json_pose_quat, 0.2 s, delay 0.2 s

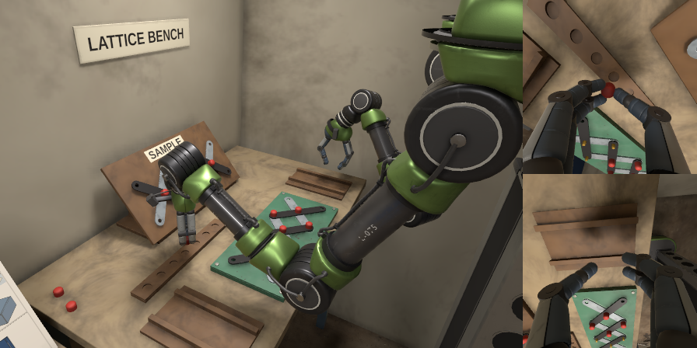R 374 -376 96, -1 0 -100, -100 -1 1, 35, tips 0 -26 145, 12 25 146, -12 26 147. L 582 162 55, -5 6 -100, 66 -74 -8, 9, tips 0 13 145, 12 -15 147, -12 -11 146. Base. Camera 119 702 613, 39 -79 -47, -88 -46 5
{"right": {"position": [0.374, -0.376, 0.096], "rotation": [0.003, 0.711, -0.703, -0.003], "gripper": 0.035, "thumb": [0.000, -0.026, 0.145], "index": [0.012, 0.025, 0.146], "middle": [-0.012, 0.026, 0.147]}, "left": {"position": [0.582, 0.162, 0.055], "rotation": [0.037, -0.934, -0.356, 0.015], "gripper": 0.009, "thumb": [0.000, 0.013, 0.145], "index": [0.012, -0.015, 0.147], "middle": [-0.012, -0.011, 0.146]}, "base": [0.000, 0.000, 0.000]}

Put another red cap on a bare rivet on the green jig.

{"right": {"index": [0.012, 0.024, 0.147], "middle": [-0.012, 0.025, 0.147]}, "left": {"position": [0.504, 0.069, 0.057], "rotation": [0.036, -0.950, -0.309, 0.015], "gripper": 0.000, "thumb": [0.000, -0.001, 0.139], "index": [0.012, -0.001, 0.142], "middle": [-0.012, -0.001, 0.141]}}
